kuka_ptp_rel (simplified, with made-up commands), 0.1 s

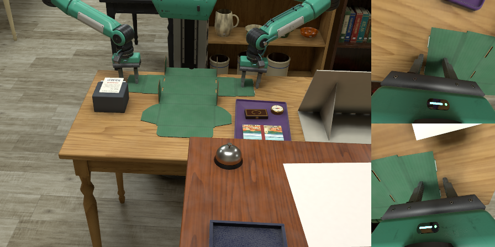R joints 89 43 -108 113 -97 70 -115, 510 -168 14, 0 6 -100, 10 -99 -6, 51. L joints 87 71 -107 121 80 -71 58, 457 340 14, 1 -6 -100, 11 -99 6, 51. Torso joints 562. Base. Camera 2074 331 954, -80 -13 -58, -16 99 0

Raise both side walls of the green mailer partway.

R: PTP_REL {A1 0.02, A2 -0.33, A3 0.11, A4 0.01, A5 0.04, A6 0.10, A7 0.32}
R: GRIP(49.9)
L: PTP_REL {A1 0.02, A2 -0.51, A3 0.17, A4 -0.11, A5 0.10, A6 -0.14, A7 0.38}
L: GRIP(49.7)
